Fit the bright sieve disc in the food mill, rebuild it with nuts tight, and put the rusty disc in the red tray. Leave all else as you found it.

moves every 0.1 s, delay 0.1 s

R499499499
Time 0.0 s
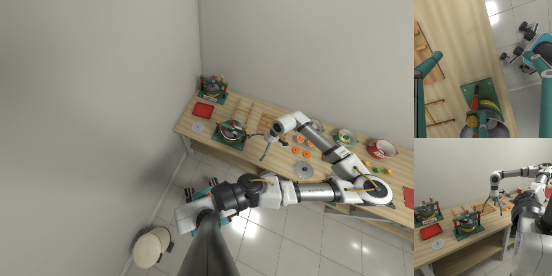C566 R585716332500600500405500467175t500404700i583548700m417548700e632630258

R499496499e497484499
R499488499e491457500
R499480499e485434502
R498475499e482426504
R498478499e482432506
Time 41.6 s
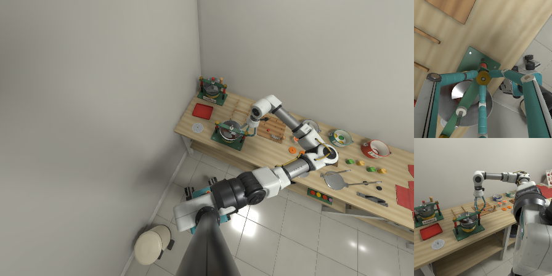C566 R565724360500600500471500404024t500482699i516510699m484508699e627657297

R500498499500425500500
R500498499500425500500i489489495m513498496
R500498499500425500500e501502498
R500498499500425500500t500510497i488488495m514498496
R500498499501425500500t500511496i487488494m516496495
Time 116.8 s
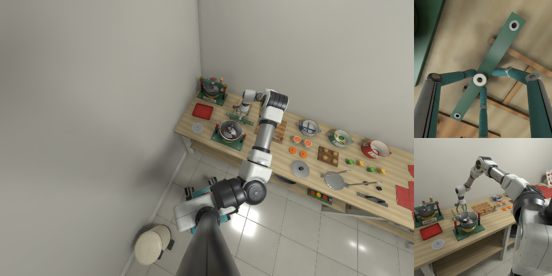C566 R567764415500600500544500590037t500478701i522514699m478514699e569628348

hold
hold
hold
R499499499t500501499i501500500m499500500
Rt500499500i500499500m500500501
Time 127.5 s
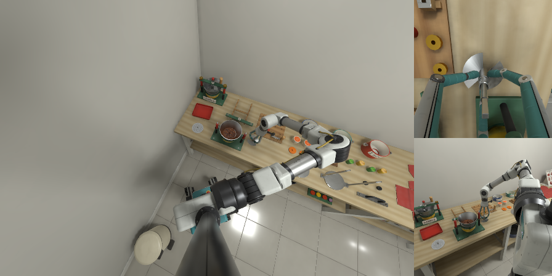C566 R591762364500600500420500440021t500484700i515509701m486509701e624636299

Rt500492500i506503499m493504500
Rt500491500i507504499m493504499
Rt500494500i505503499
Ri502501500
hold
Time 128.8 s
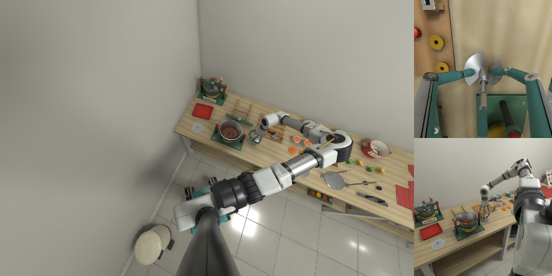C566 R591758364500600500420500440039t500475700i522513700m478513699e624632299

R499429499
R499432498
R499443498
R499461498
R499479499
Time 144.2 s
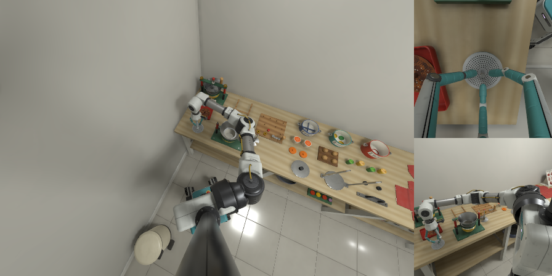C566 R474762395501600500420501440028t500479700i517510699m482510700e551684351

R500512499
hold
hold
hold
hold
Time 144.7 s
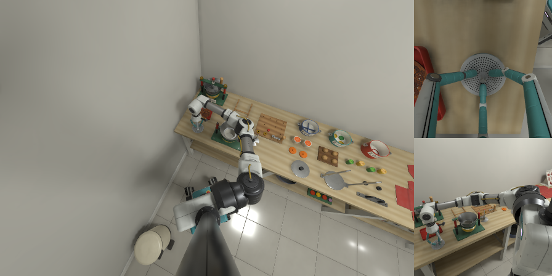C566 R474768395501600500420501440028t500479700i517510699m482510700e551687350

R499498499t500512500i490495500m510494500
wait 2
Rt500503500i497498500
Rt500505499i496497500m505497499
Rt500506498i494495499m507496498
Rt500507497i492494498m509495497
Rt500508496i490493496m511494495
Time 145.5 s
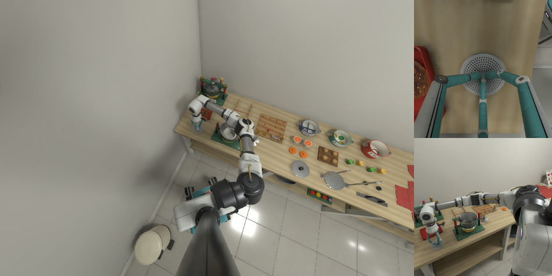C566 R474768395501600500420501440008t500490700i509505701m491505701e551687350

Rt500509496i489493495m512493494
Rt500510497i488492494m513492494
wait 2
R500487499
R501474499
R505453497
R512438494
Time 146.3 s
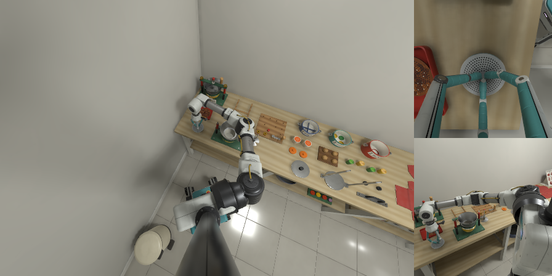C566 R475763395501600500420501440007t500490700i509505700m491505700e551685350

R522428491
R530427488
R535427485
R536428485
R537432485e536467495
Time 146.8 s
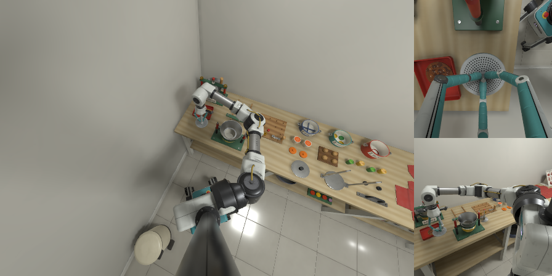C566 R485734391500600501420501440007t500490700i509505700m491505700e563674351

R539439484e536466493
R546454482e542475487
R553470479e550485479
R563485475e559493470
R570494473e564495462
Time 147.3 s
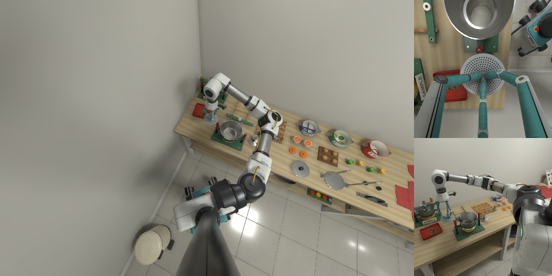C566 R505713384500600501420501440007t500490700i509505700m491505700e580662347

R574500471e567494454
R572504472499500500500e564495449
R561512476
R547521481
R529538488
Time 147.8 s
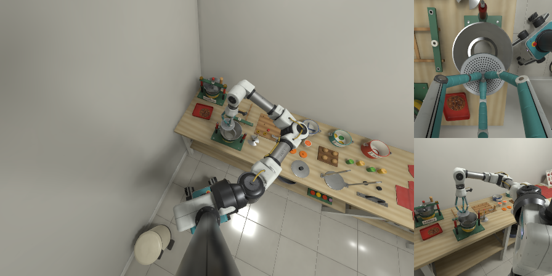C566 R534715374500600500420500440007t500490700i509505700m491505700e606660329

R515551493
R504553496
R500544498
R499526499
hold
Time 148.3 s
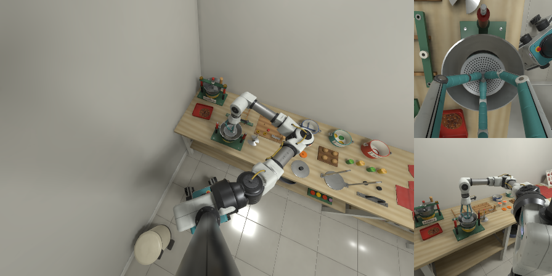C566 R539735371500600499420500440007t500490700i509505700m491505700e612663321

hold
R499499498
hold
R499500498
R500508498
R500516498
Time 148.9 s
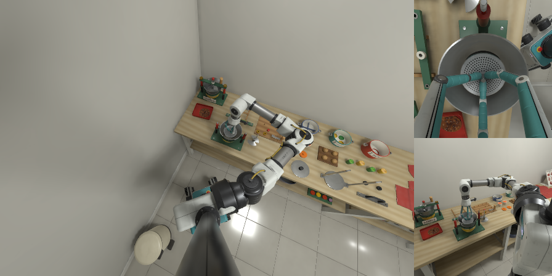C566 R539737371500600500420500440007t500490700i509505700m491505700e612664321

R500519498
R499516499
R499512499
R499509498
hold
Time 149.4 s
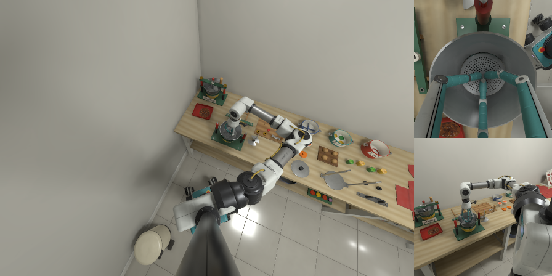C566 R540744371500600500420500440007t500490700i509505700m491505700e612666321

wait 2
R499499499t500501500i499500500m501499500
Rt500501500m501500500
Rt500499500i501500500m499500500
Rm499500500
Rt500498499i501500499m499501499
Rt500498500i502501500m498501500
Rt500495500i505503500m496503500
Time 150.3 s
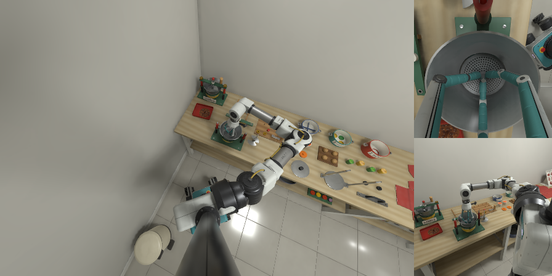C566 R540746371500600500420500440012t500488700i511506700m489506700e612666321

Rt500490500i508505500m491505500
Rt500488500i510506500m490506500
hold
hold
Ri500501499
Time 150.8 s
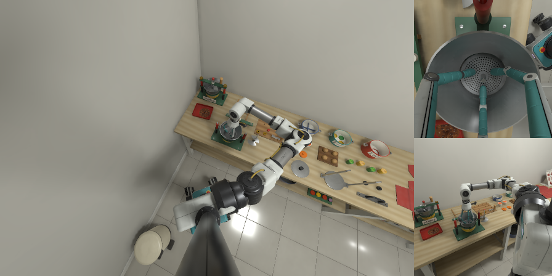C566 R540746371500600500420500440038t500474700i522512700m478513700e612666321

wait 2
R500497499
R500488499
R500476499
R499458498
R500445498
R504442498
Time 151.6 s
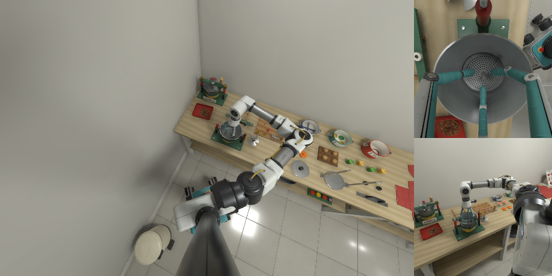C566 R540739371500600500420500440038t500474700i522513699m478513700e613665321

R512448497
R530460494
R549471491
R565482488
R574490487
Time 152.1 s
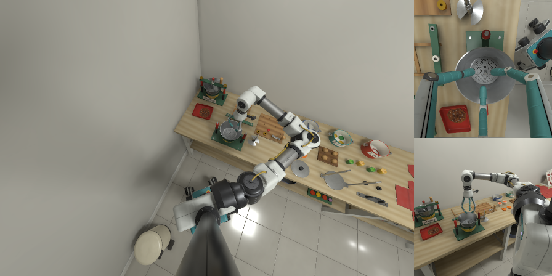C566 R549720370500600500420500440038t500474700i522513699m478513700e618658315

R578500487
R577509487
R571524488e519482448
R560535489
R541541493
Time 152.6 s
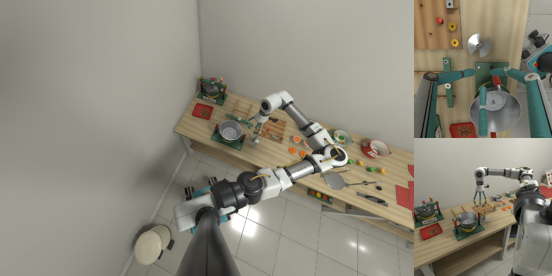C566 R583722365500600500420500440038t500474700i522513699m478513700e630647288

R523538495
R509525497
hold
hold
hold
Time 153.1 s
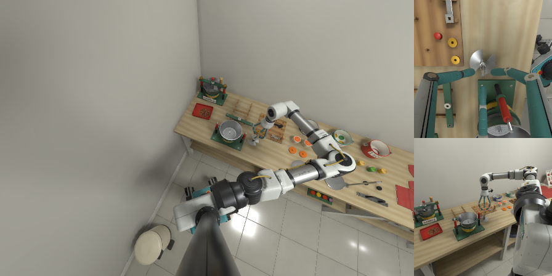C566 R592735364500600500420500440038t500474700i522513699m478513700e631646285

R498510499
R498524499
R498542499
R499553499
R499554499
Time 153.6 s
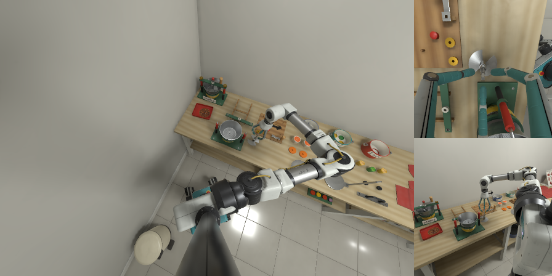C566 R591744364500600500420500440038t500474700i522513699m478513700e630648288

R499548499501501500500
R499534498
R499523498
R499511499
hold
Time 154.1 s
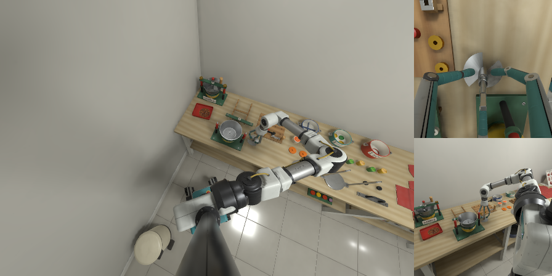C566 R591761364500600500419500441038t500474700i522513699m478513700e629651292

R499500499
hold
hold
Rt500513499i490494500m511494499
hold
Rt500510500
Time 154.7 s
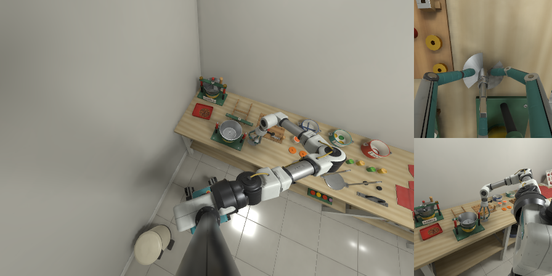C566 R591762364500600500419500441033t500477700i520512699m480512700e629651292

Rt500504500i496497500m503498500
Rt500506500i493496499m504497500
Rt500508499i490494498m506496500
Rt500509498i488492497m507495499
Rt500510496i486491495m509494497
Rt500511495i485490494m510493496
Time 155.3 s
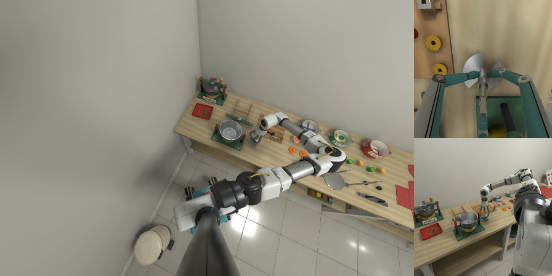C566 R591762364500600500419500441017t500485701i513508701m487507701e629651292

Rt500512494i483489492m511493494
hold
hold
hold
R499488499
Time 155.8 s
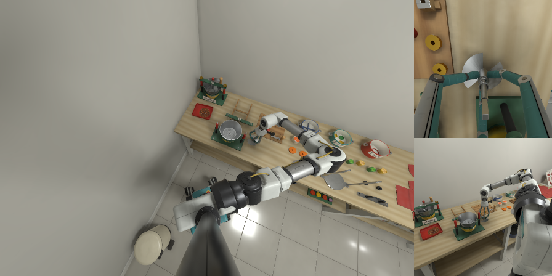C566 R591762364500600500419500441017t500486699i512508700m486507700e629651292

R499475499
R499455499500499500500
R498439498
R495428499e504491485
R491423500e503496489
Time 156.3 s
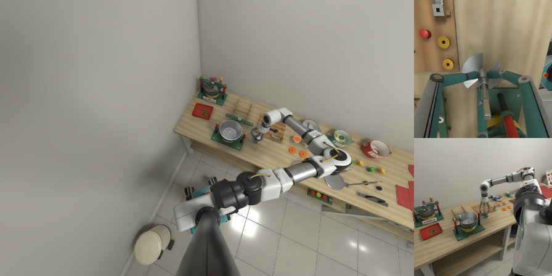C566 R591747364500600500420500440017t500486699i512508700m486507700e630648289

R486422501
R482424502
R477430502
R472440502500499500500
R462456504
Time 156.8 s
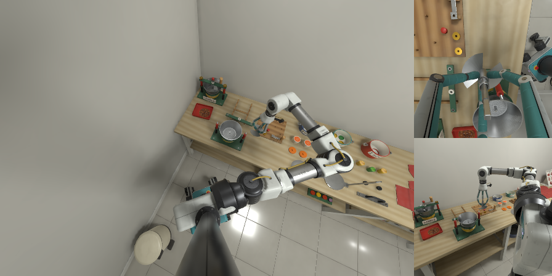C566 R584716365500600500420500440017t500486699i512508700m486507700e630647288

R452472506
R439486508
R430494510
R425500510500499500500
R426505509e467516554
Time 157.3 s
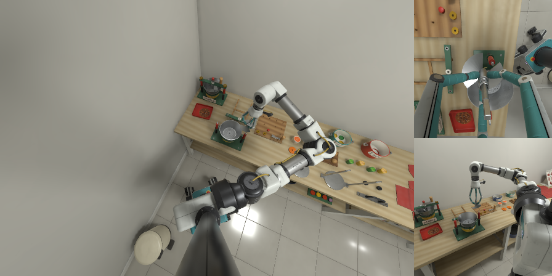C566 R561707368500600500420500440017t500486699i512509700m486507700e624652304

R438513507500499500500
R452522505
R471536502
R485547501
R495548499
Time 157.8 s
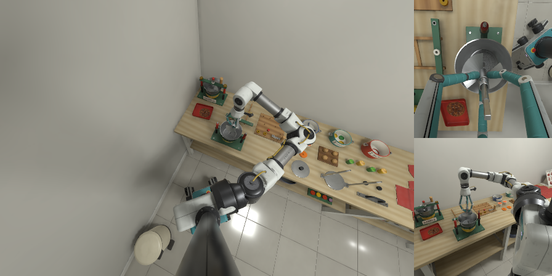C566 R540716371501600500421501439017t500486699i512509700m486507700e612659322

R499540498
R499524498
R499511498500499500500
hold
hold
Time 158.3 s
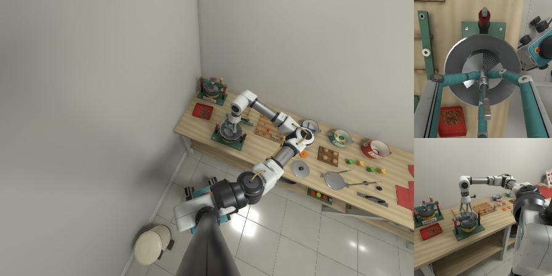C566 R539730371501600500421500438017t500486699i512509700m486507700e612663321

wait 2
R500500498
R500502498
R500504498
R499505498
R499505498
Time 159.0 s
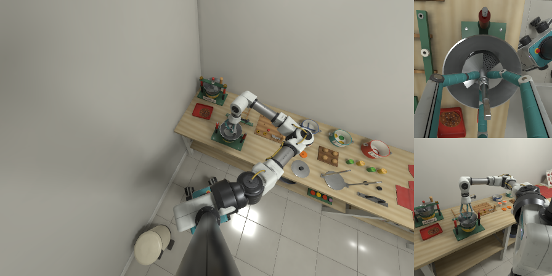C566 R539732371501600500422500438017t500486699i512509700m486507700e612663321

R499505498
R500505499501500500500
R500505499
R499505499
R499505498
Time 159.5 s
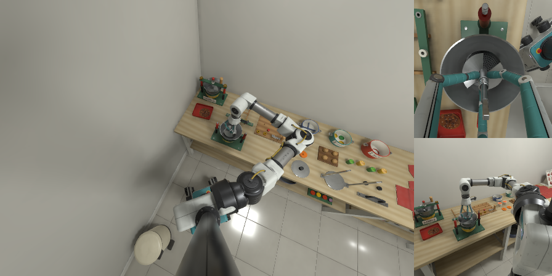C566 R540735371501600500422501438017t500486699i512509700m486507700e612664321

R499506498
R499506498
R499505499
R499505499
R499504499
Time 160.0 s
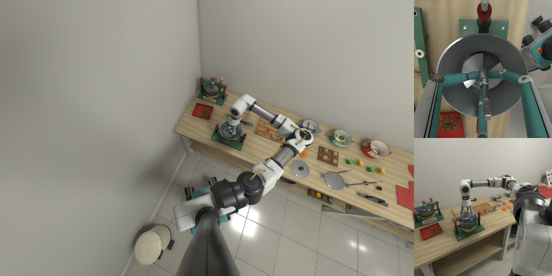C566 R539738371500600500422501438017t500486699i512509700m486507700e612664321

hold
hold
hold
Rt500490500i508505500m494504500
Rt500482500i515509500m488507500
Rt500483499i517510499m484509500
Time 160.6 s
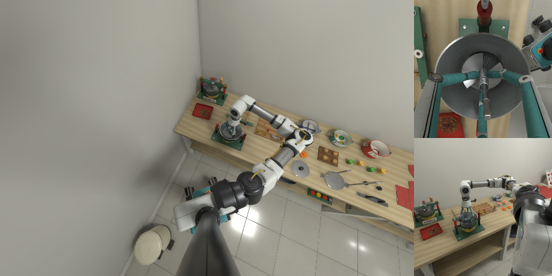C566 R539739371500600500422501438023t500482698i514510700m484508699e612665321

Rt500491500i510505500m492505500
Rt500503501i499498500m502500500
Rt500507501i494495500m506497500
Rt500506501i494496500m505498500
hold
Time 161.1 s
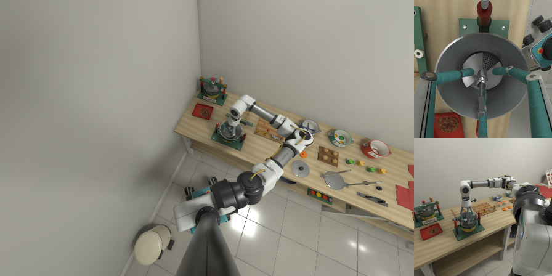C566 R539739371500600500422501438040t500474699i523514700m477513700e612665321

hold
hold
R499489499t500497500i503501500m498501500
R499477499t500492500i507504500m493504500
R499456499t500487500i511506500m489507500
R499441498i509505500
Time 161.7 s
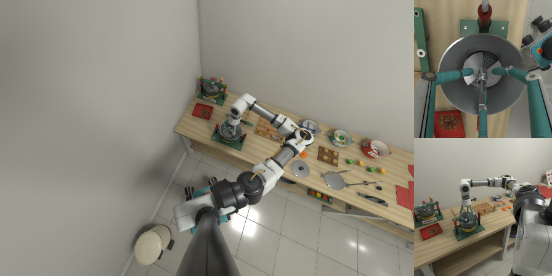C566 R539735371500600500422501438048t500469700i526515700m474515700e612664321

R499431498500498500500
R500432500499492500500m498501500
R504446506499473500500e496486506
R509463515499454500500
R516484525500440500500
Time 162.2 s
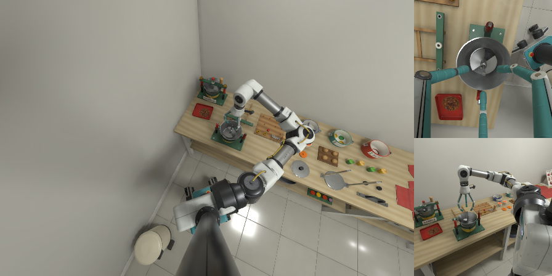C566 R540709372500600500433500425064t500462700i533519700m467519699e611659323

R520500533500435500500
R523512537501434500500
R523519537501434500500
R522524536501433500500
R521528533501433500500
